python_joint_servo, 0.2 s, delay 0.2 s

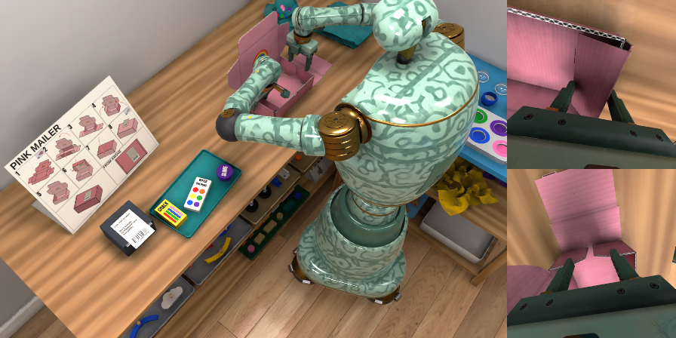R joints 73 28 -73 88 105 -114 -2, 522 -134 84, 1 1 -100, -99 -10 -1, 67. L joints 79 28 -91 99 86 -90 106, 508 93 54, 22 -5 -97, -9 99 -8, 58. Torso joints 300. Base. Camera -286 890 1341, 39 -38 -84, -69 -72 0
right.servo_j([1.283, 0.483, -1.274, 1.544, 1.831, -1.984, -0.031])
right.gripper.move(0.067)
left.servo_j([1.382, 0.497, -1.588, 1.720, 1.509, -1.576, 1.850])
left.gripper.move(0.058)
torso.move(0.300)
base.move(0.000, 0.000, 0.000)

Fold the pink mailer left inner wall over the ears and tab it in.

right.servo_j([1.269, 0.476, -1.278, 1.523, 1.817, -1.976, -0.047])
right.gripper.move(0.068)
left.servo_j([1.342, 0.486, -1.659, 1.761, 1.247, -1.600, 1.983])
